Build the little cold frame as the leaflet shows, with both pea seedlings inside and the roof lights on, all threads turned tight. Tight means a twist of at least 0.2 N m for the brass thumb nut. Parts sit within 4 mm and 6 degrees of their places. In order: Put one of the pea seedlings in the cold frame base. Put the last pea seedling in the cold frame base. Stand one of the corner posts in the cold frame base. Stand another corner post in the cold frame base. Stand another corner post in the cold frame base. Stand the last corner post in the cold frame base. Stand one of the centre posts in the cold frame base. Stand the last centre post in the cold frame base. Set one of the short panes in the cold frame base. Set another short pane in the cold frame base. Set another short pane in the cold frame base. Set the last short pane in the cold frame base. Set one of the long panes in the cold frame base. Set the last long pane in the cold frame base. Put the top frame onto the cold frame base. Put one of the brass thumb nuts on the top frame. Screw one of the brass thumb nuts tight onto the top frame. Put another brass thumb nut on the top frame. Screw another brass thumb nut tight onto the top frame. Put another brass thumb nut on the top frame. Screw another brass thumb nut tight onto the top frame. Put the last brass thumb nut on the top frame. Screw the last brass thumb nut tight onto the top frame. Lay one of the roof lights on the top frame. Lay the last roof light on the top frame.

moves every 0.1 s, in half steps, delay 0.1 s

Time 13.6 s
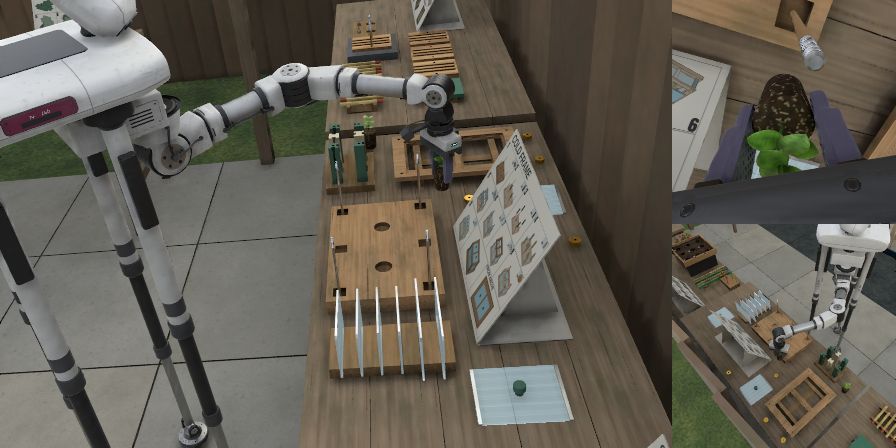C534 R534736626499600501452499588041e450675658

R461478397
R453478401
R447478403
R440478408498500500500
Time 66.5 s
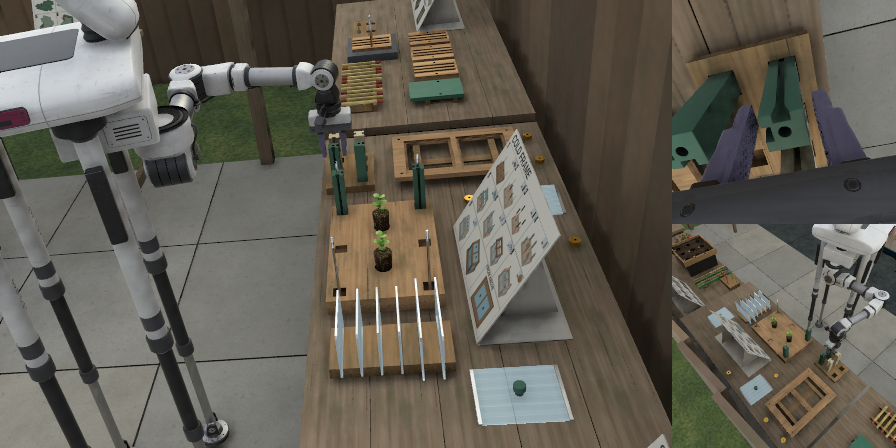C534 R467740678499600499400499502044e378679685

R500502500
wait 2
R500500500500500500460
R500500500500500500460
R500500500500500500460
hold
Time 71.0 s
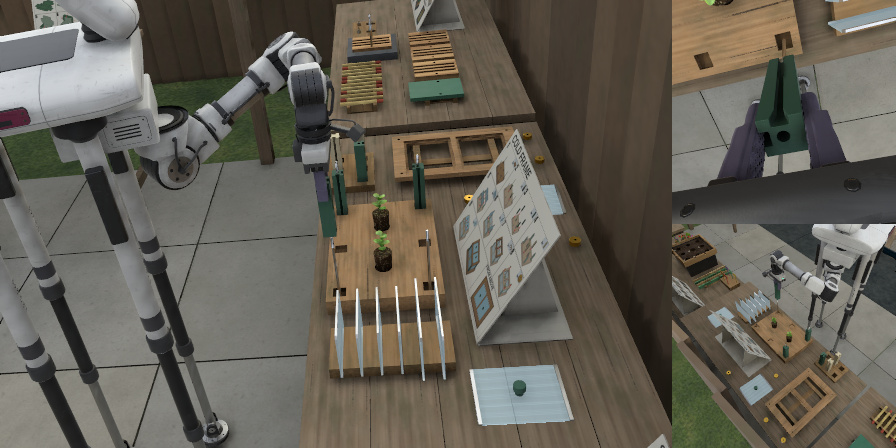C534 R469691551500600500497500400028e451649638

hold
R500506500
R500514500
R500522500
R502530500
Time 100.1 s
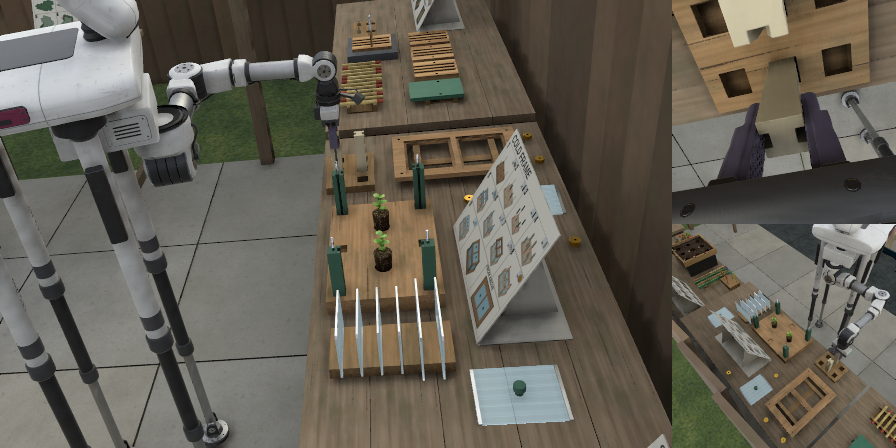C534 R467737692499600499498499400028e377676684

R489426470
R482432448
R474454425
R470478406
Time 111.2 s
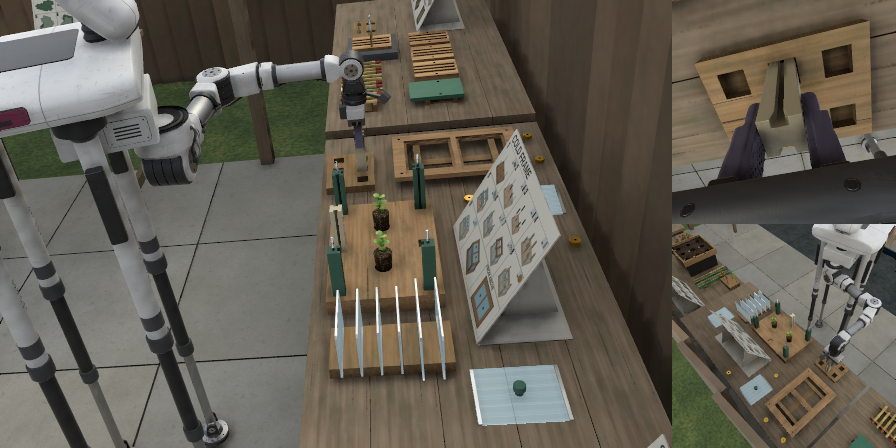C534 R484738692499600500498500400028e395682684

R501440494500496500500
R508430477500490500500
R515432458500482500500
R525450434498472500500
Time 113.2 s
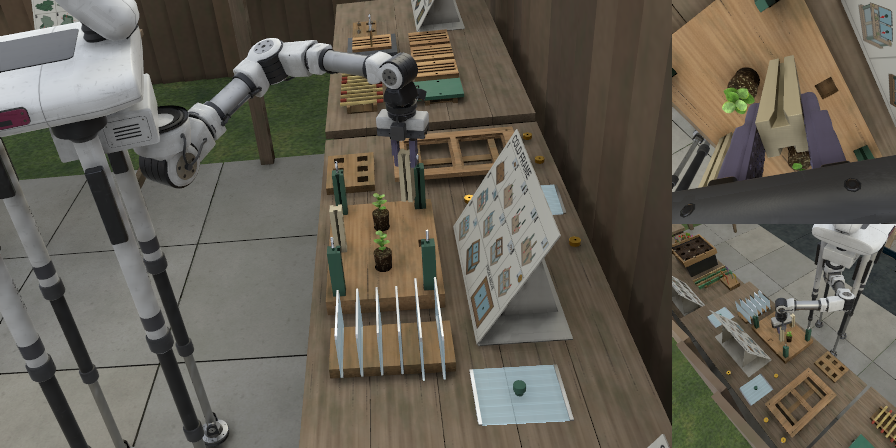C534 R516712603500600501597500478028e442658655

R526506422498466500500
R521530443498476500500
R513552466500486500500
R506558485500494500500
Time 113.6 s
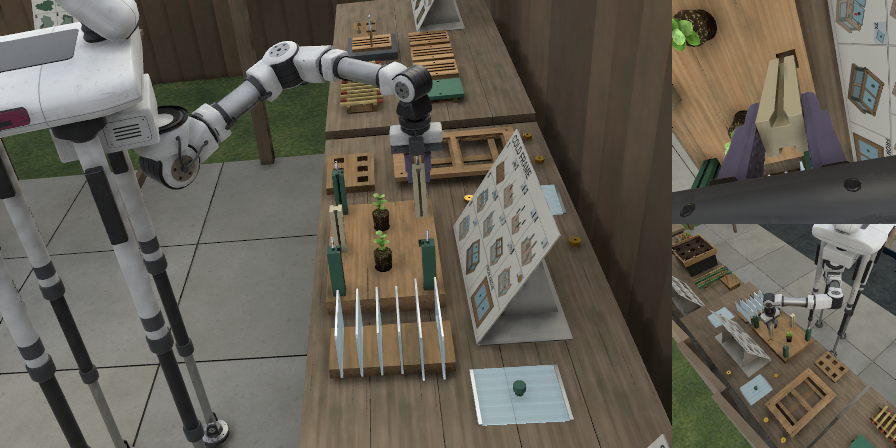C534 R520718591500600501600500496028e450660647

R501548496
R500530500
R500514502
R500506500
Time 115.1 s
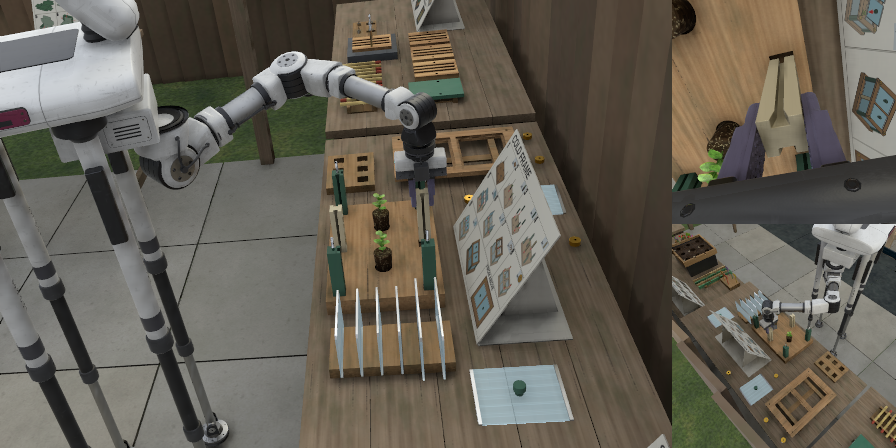C534 R520729590499600500600501498028e451665648

R500512500
R500506500
R500504500
R500504500
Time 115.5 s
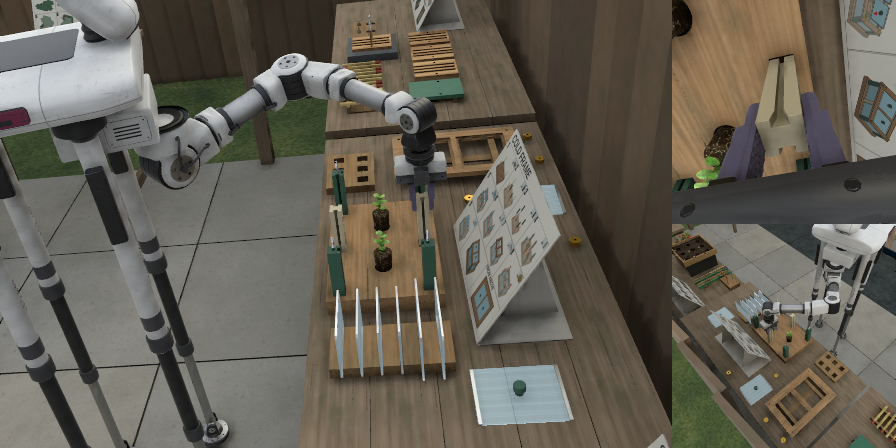C534 R520731590499600500600501498028e451666648

R500506500
R500506500
R500506500
R500510500
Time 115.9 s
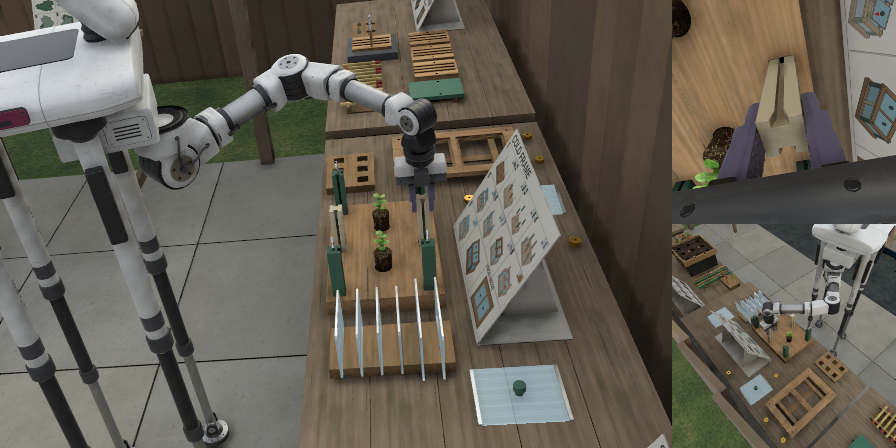C534 R520732590499600500600501498028e451666648

R500514500
R500520500500500502500
R500524500
hold
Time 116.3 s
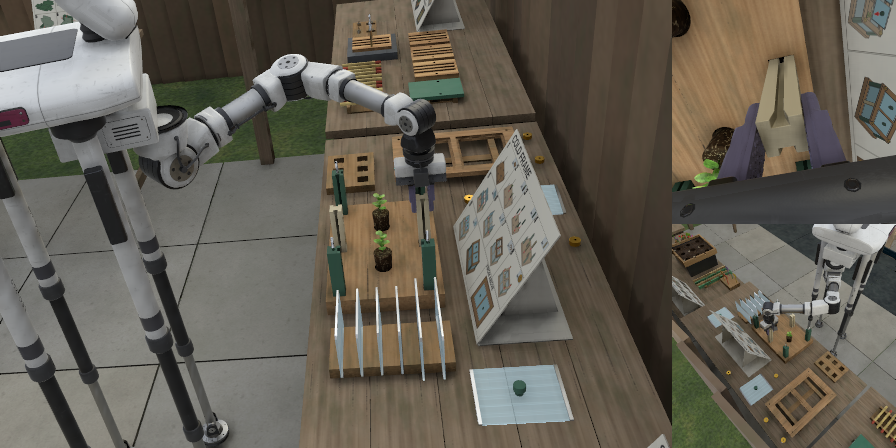C534 R520732590500600500600500498028e451667648

R500524500
hold
hold
R500512502
R500502502
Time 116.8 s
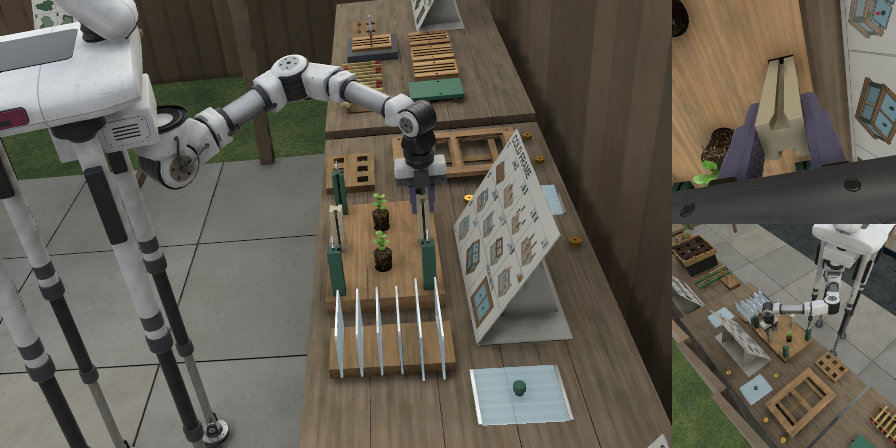C534 R520732590500600500600500498028e451667648

R500488502
R500474502
R500472500
R500482500
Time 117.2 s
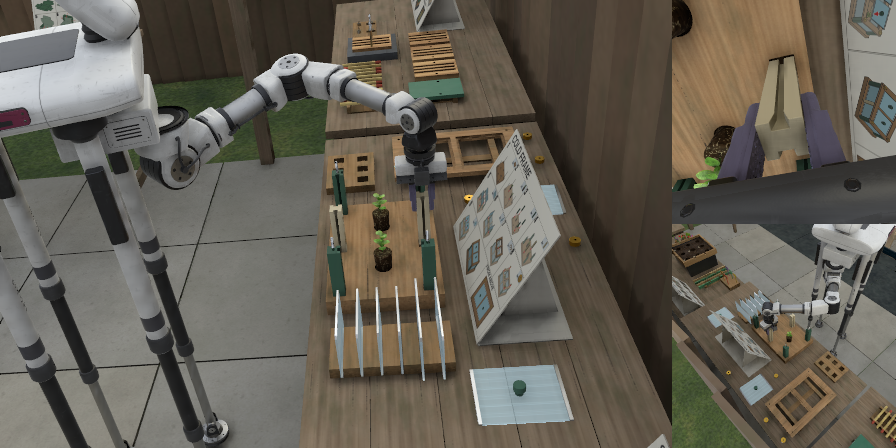C534 R520729590499600500600501498028e451665648

R500494500
R500502500
hold
hold
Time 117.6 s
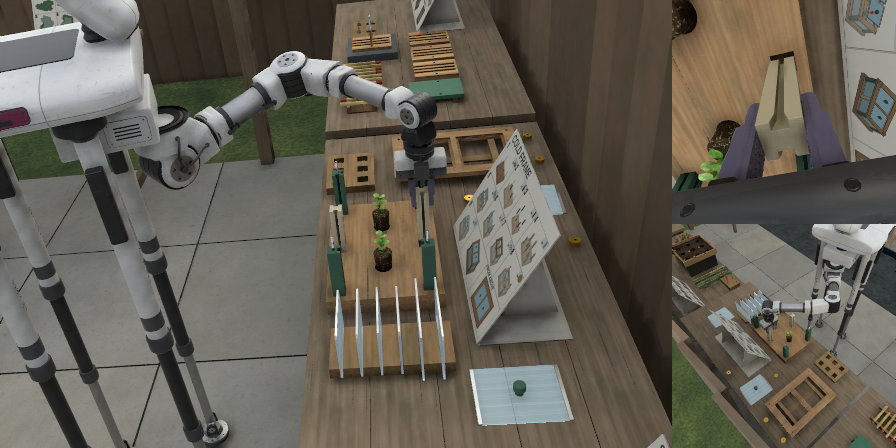C534 R520728590499600500600501498028e451665648

hold
R500504500
R500508500
R500514500
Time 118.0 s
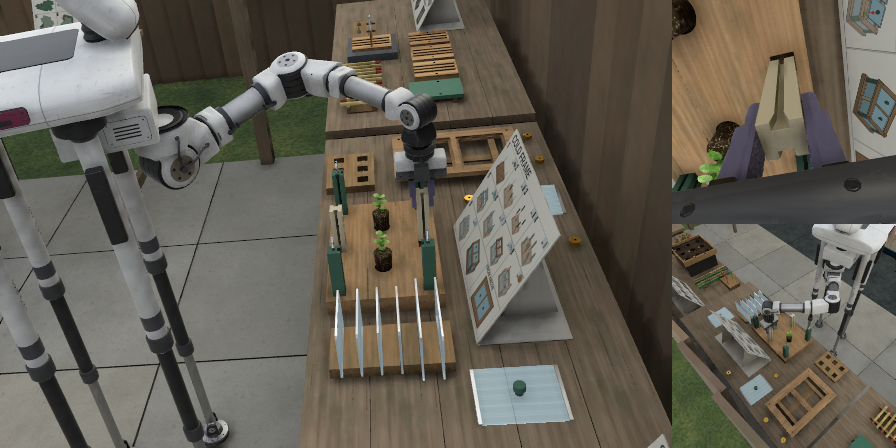C534 R520729590499600500600501498028e451665648

R500516500
R500512500
R500506500
R500504500
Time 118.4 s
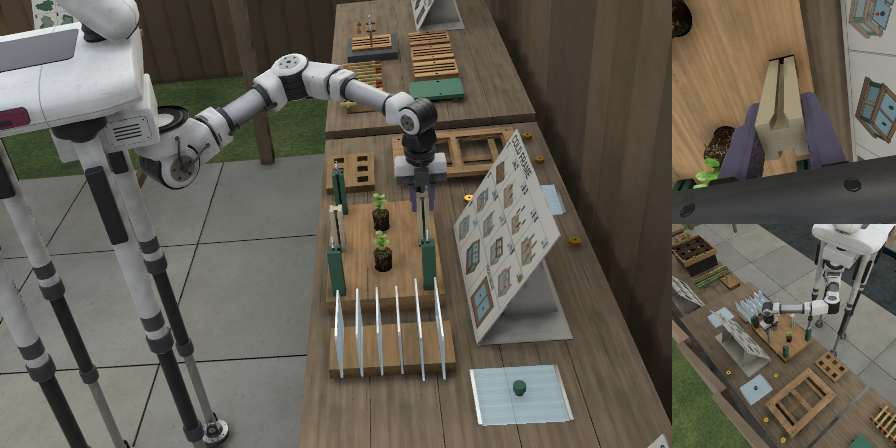C534 R520731590499600500600501498028e451666648

R500506500
R500506500
R500504500
R500504500
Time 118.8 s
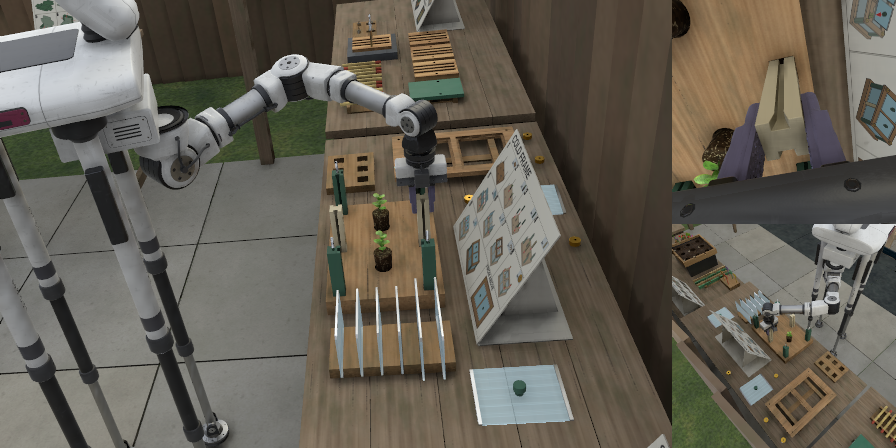C534 R520732591499600500600501498028e451667648

R500506500
hold
R500504500
hold
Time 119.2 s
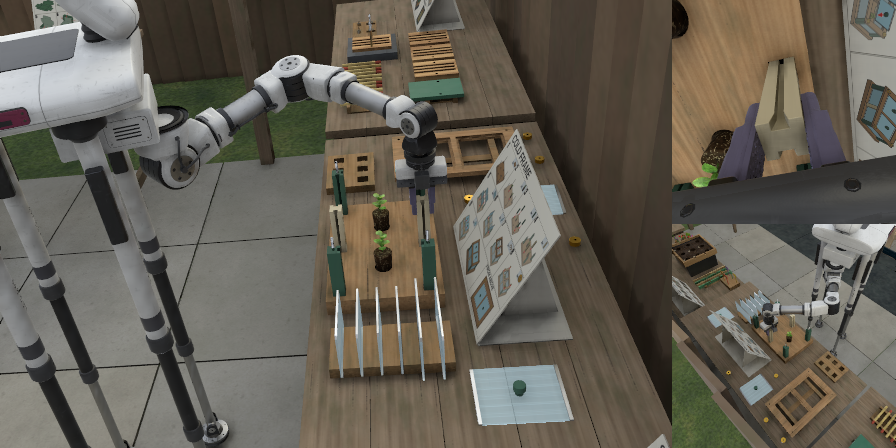C534 R520733591499600500600501498028e451667648

hold
hold
R500504500
R500508500
R500512500
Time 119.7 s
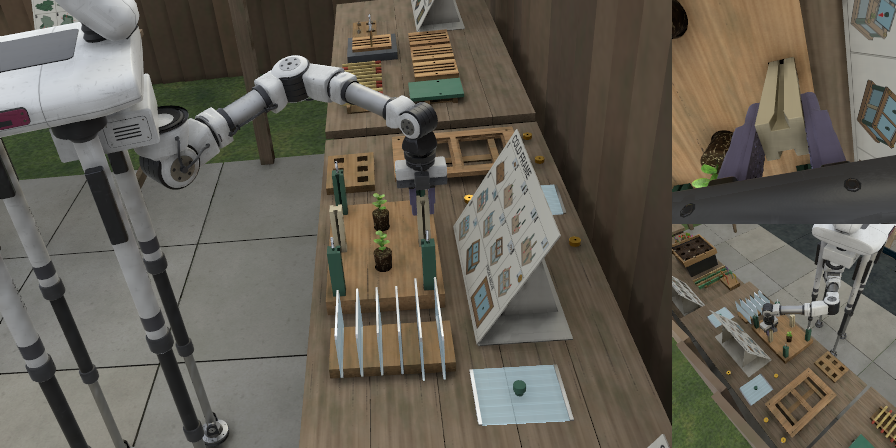C534 R520734591499600500600501498028e452668648

R500510500
hold
hold
R500506500500500500516
hold
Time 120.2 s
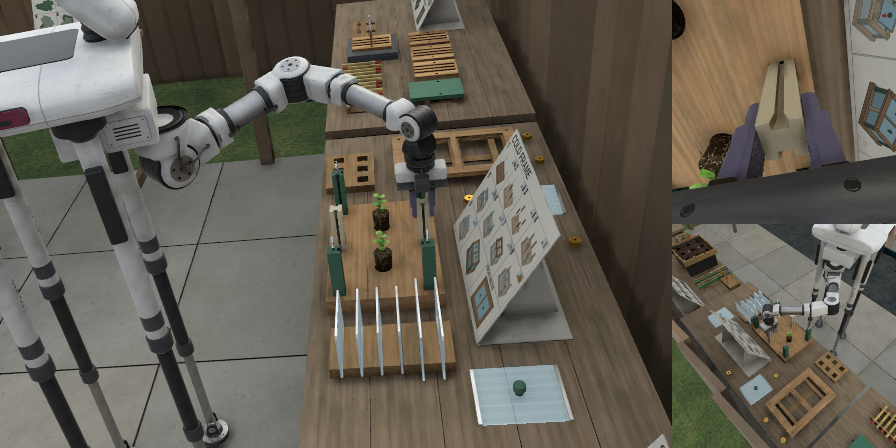C534 R520735590499600500600501498028e452668648

hold
hold
hold
hold
hold
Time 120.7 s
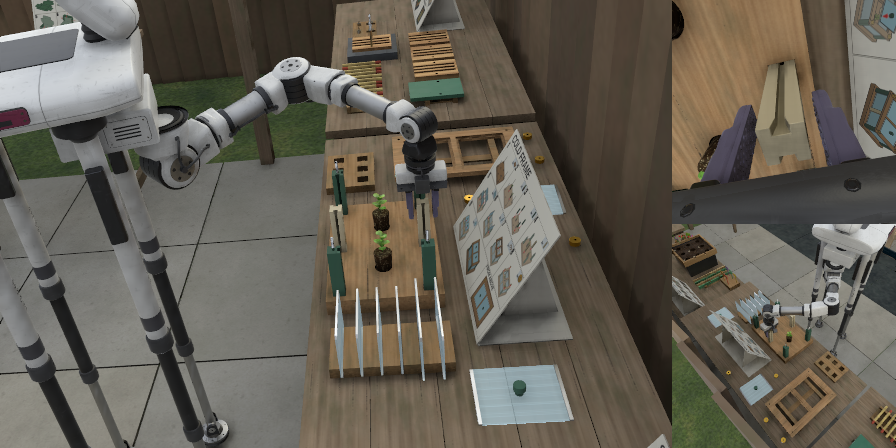C534 R520736590499600500600501498044e452668648

hold
R500490500
R498476500
R499456498500502500500
R496440493500508500500e497476495
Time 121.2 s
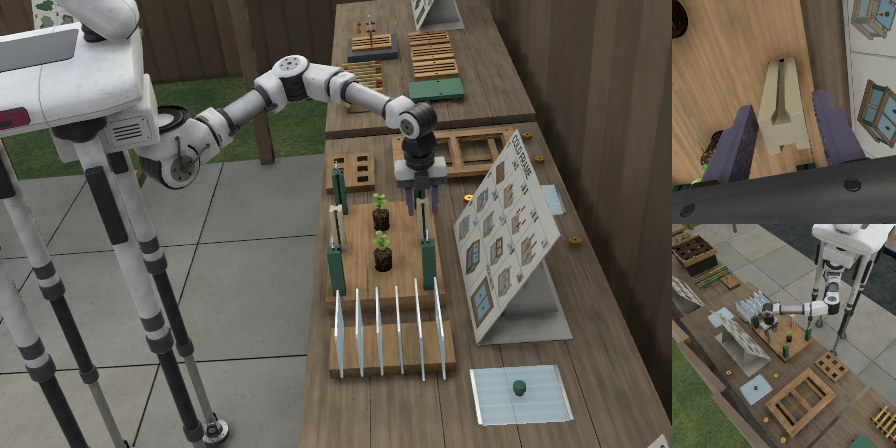C534 R520731590499600500600501498044e451666648

R487434480500522500500e498476493
R479440468502538500500e501478490
R472462456502552500500
R466484446500560500500
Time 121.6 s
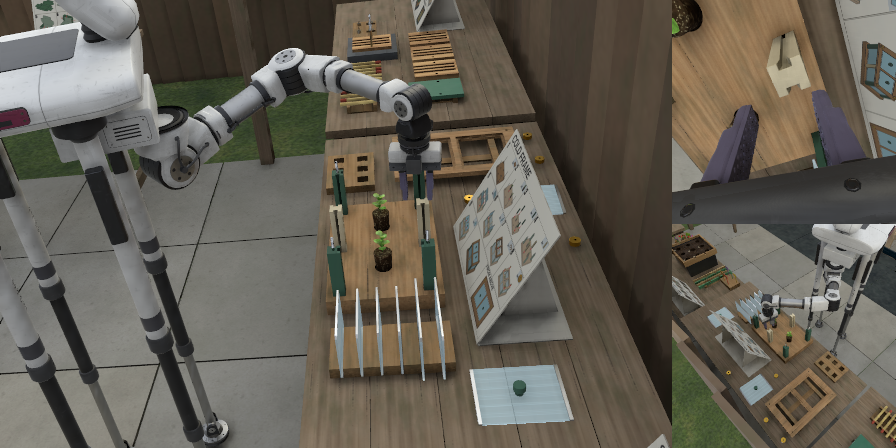C534 R516719584499600500596501472044e451661646

R463498443500566500500
R463500441500568500500
R462500441500568500500
R462500441500568500500
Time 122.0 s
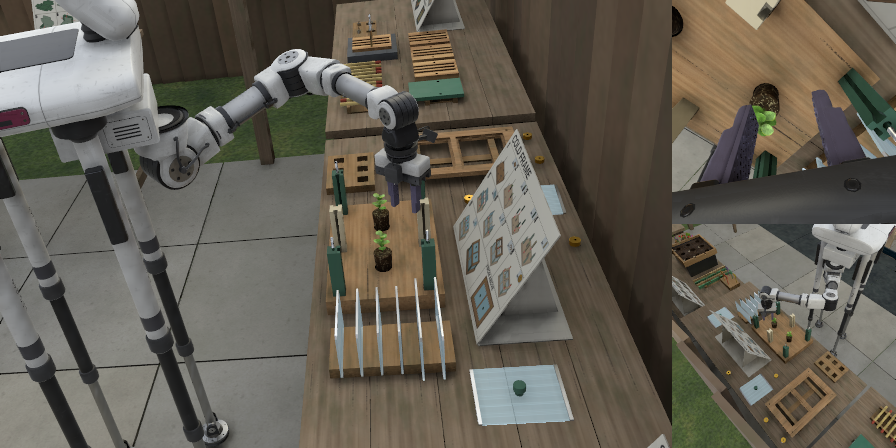C534 R508719571499600501571501430044e454662643

R463502441500568500500
R463502441500568500500
R463502441500568500500
R462500441500568500500
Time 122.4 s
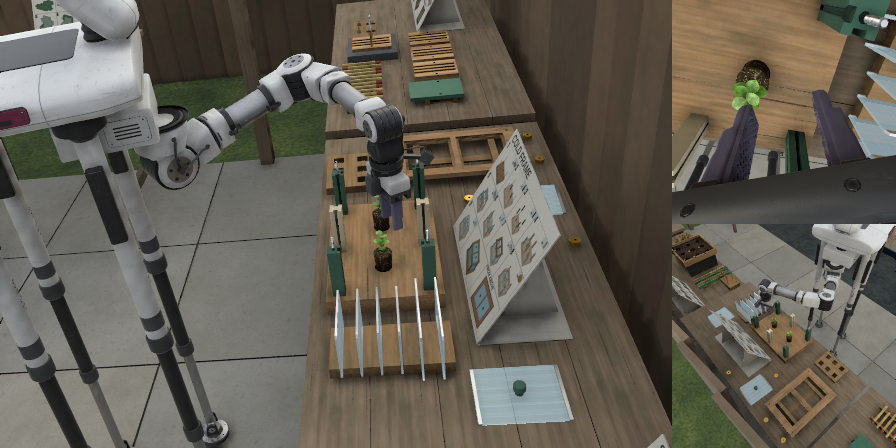C534 R500719559500600501528501404044e457664638

R462500441500568500500
R462500441500568500500
R463502441500568500500e522516464
R463502441500568500500e523518458
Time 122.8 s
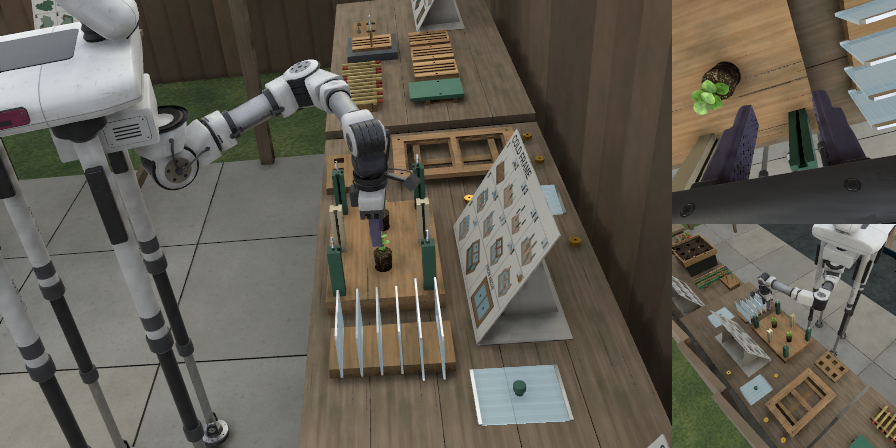C534 R491719544500600501471501404044e461666630

R464500439500568500500
R462500441500568500500
R462500441500568500500
R463500441500568500500
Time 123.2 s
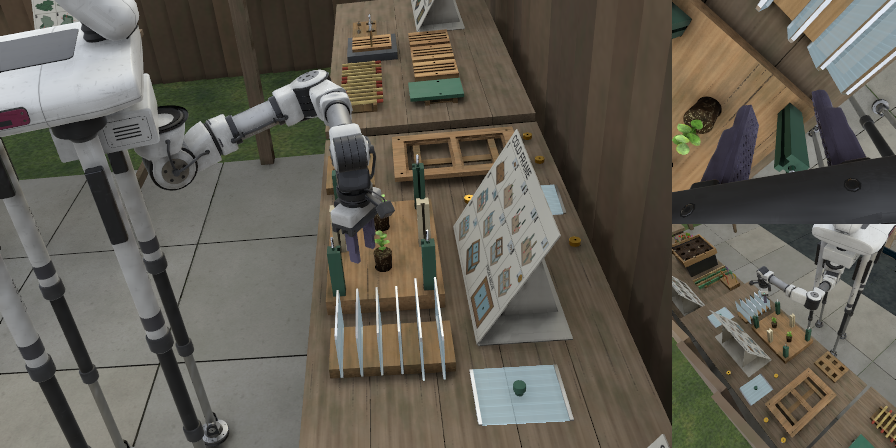C534 R483719533500600501432501426044e465668621

R463500441500568500500
R462502441500568500500
R463502441500566500500
R465502444500564500500
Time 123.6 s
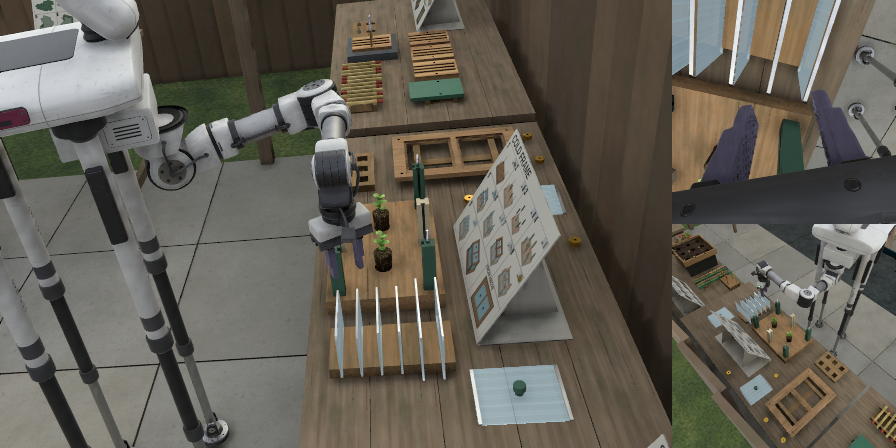C534 R476719521500600501405501468044e468669610

R469514453500554500500
R476530463500544500500
R486542476498528500500
R493544488498512501500
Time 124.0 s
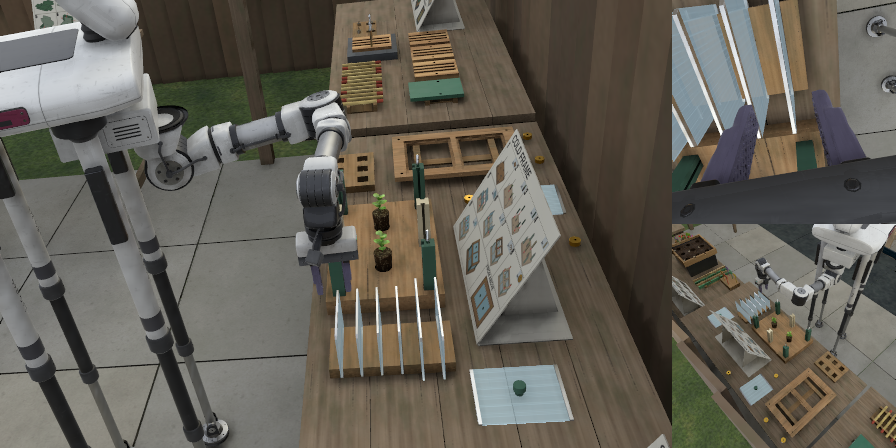C534 R470725512500600500400500501044e470672602

R499530498500504500500
R500516500
R500506500500500500500
hold
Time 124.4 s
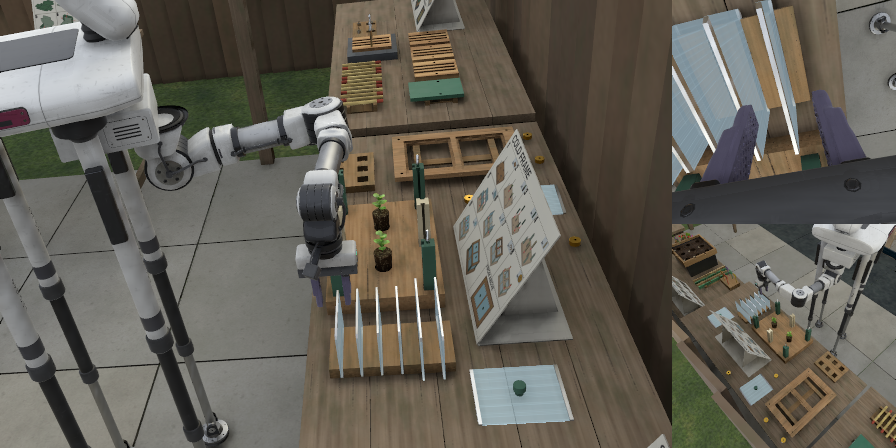C534 R470729512500600500400500503044e470675602

hold
R500506498500500500478
R503514497502500500500
R503528497
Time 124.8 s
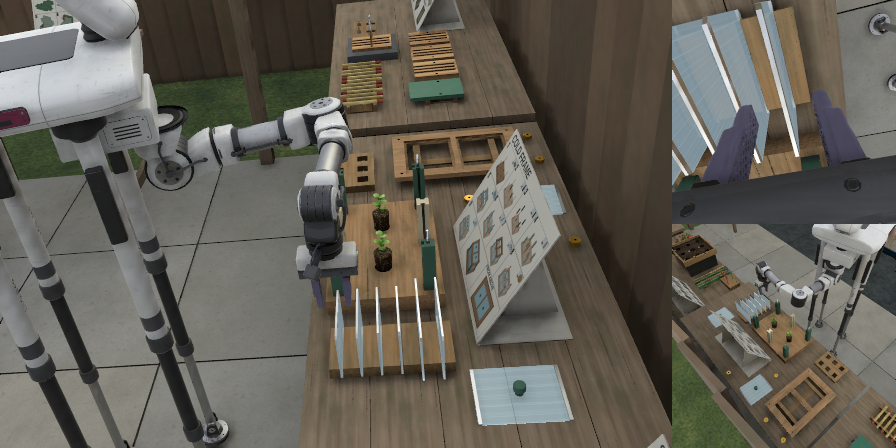C534 R470731511500600501400500503034e470675601

R502538499501500502500
R502544500e502528499
R502542500e502532499
R500534500e501524502
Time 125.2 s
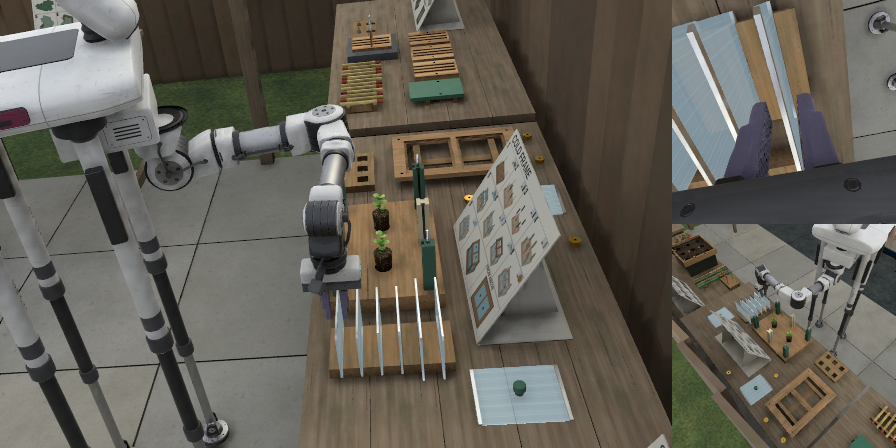C534 R471739511499600502400499503022e471681601

R500526500e500510498
R500516500e500504500
R500508500e500502500
Re500502500
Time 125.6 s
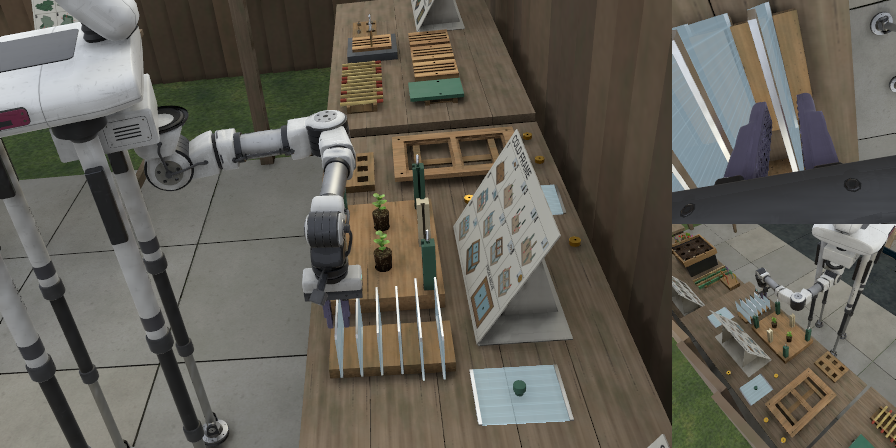C534 R470743511499600501400499503022e471682601

hold
hold
R500500500500500500478
hold
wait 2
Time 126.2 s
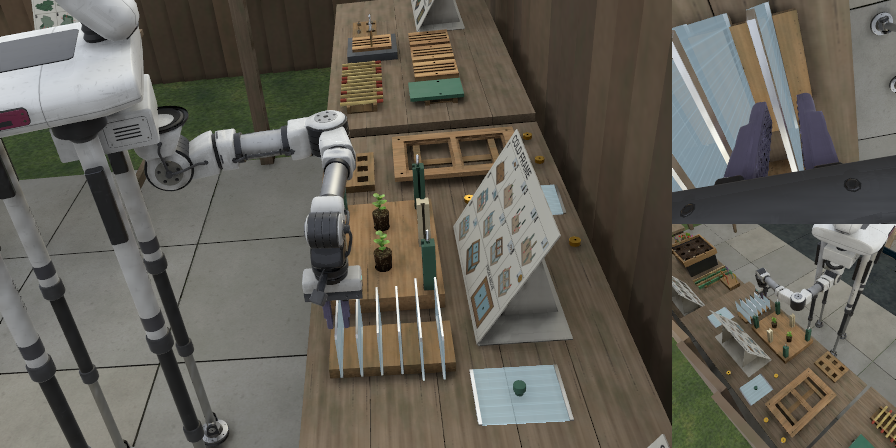C534 R470743511499600501400499503004e471682601

hold
hold
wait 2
R500492500
R500478500
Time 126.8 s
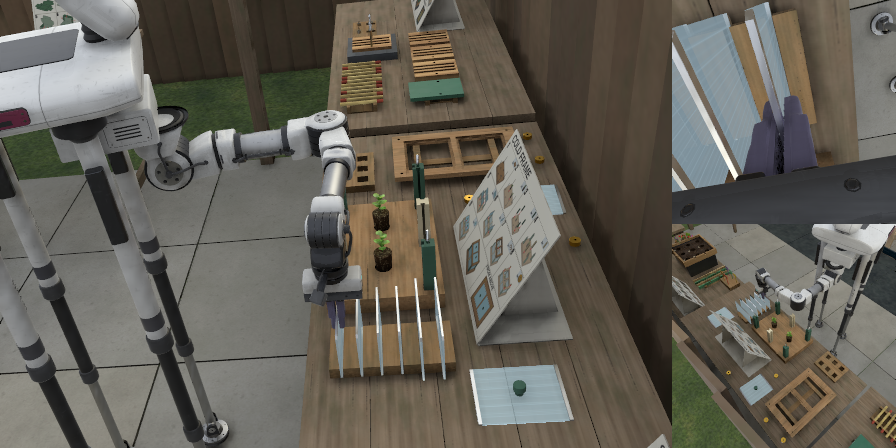C534 R470743511499600501400499503003e471682601

R500456500
R500436500
R500416502
R500400506
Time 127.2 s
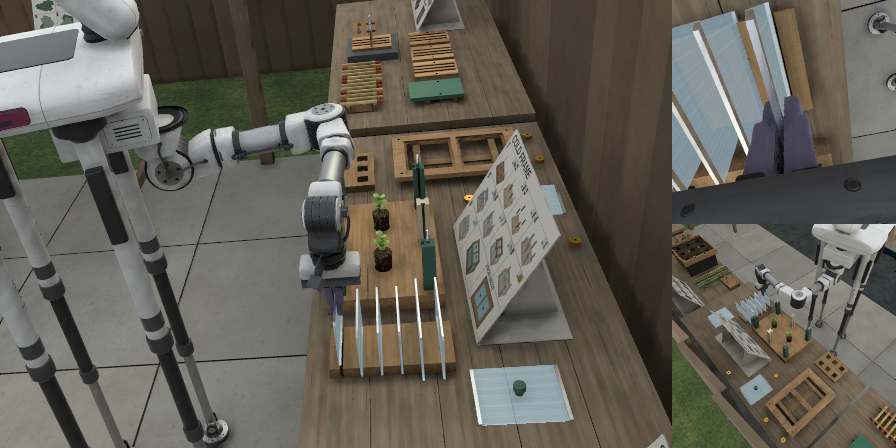C534 R471727512499600501400499503003e470675601

R500394515
R497396526
R498402541
R499408553
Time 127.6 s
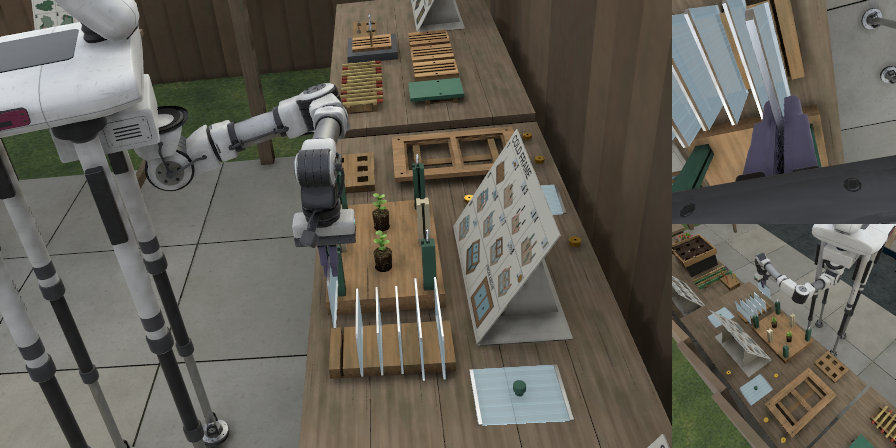C534 R470708517499600501400499503003e468664605

R499420570500500498500e472442561
R498432582e467446574
R497446592
R498462598
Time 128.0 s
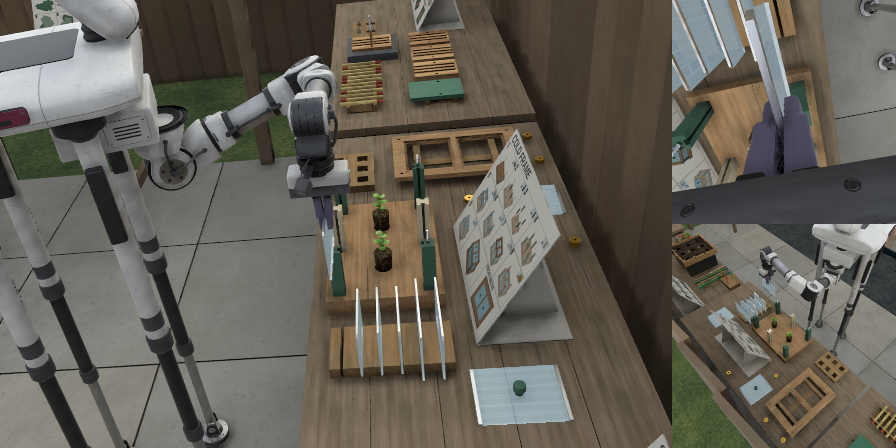C534 R470691536500600500400500503003e462655621

R498476605
R499484609
R499494607e440492596
R498508603e435494593
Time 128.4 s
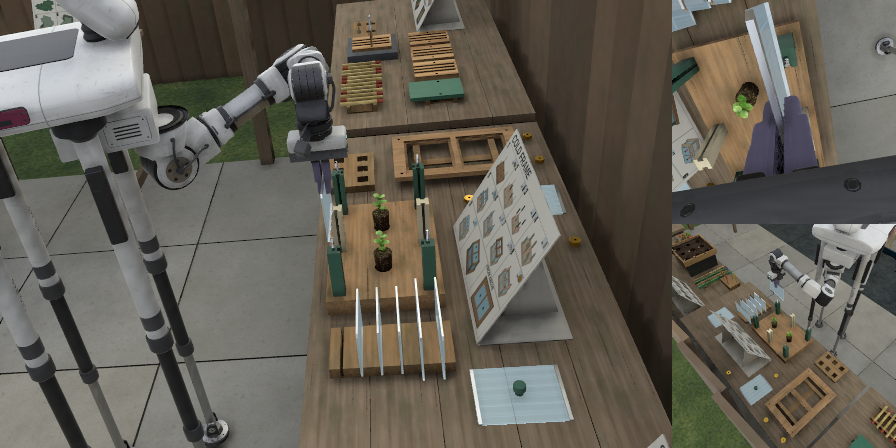C534 R470688556500600500400500503003e452655641

R499532586e449520578
R500552564e457522561
R501558537e465504541
R499548518e477500525
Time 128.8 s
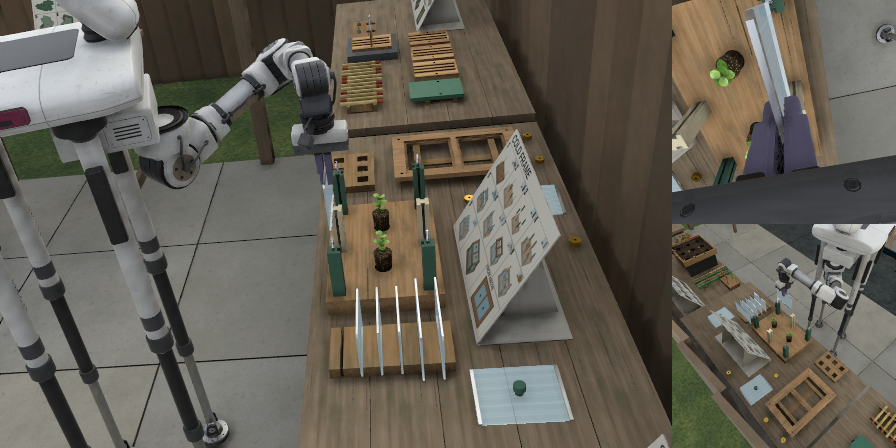C534 R470697571500600500400500503003e443657654

R500532506
R502516500
R500506500
hold
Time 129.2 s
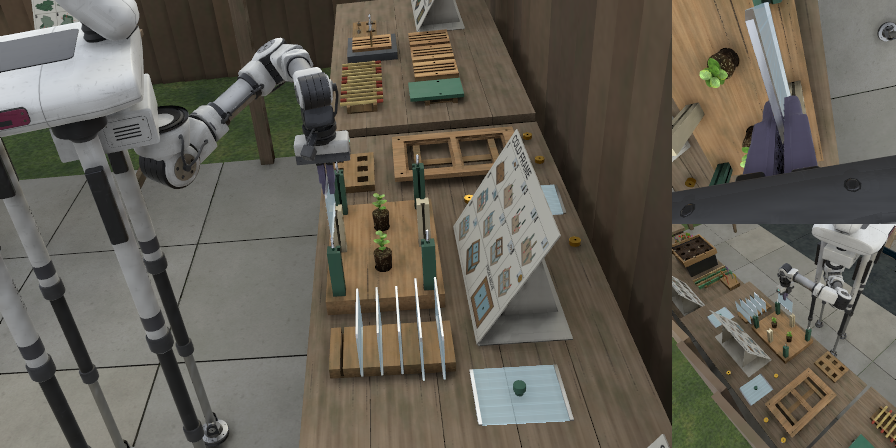C534 R470702572500600500400500503003e442658656

R500500500
hold
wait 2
R500504498
R503510497500500502500
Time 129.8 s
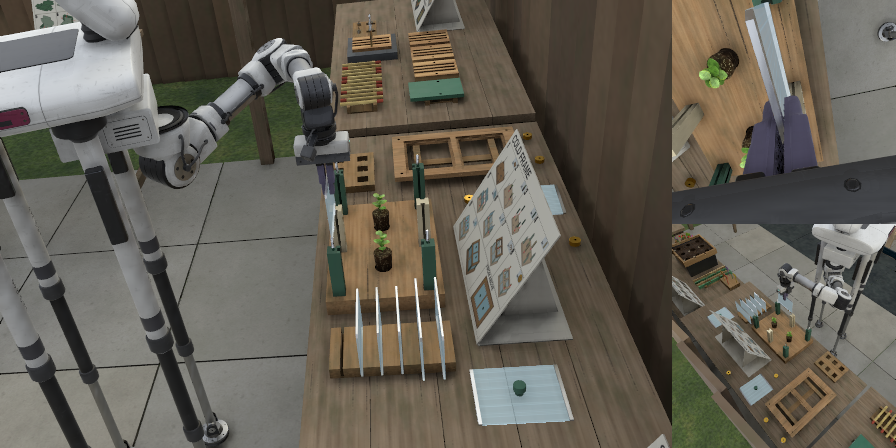C534 R470702571500600500400500503003e442658655

R503518497
R502524499
R500528500
R500530500
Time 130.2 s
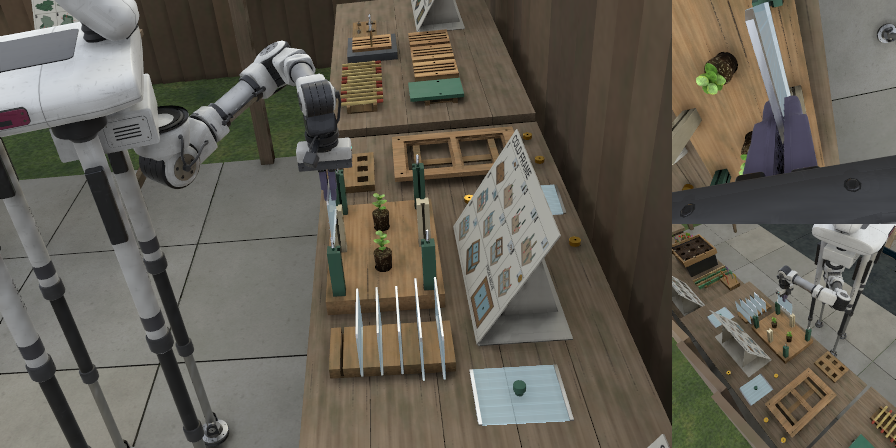C534 R470707571499600500400499503003e443661656

R500540500
R500552500
R500564500
R500572500
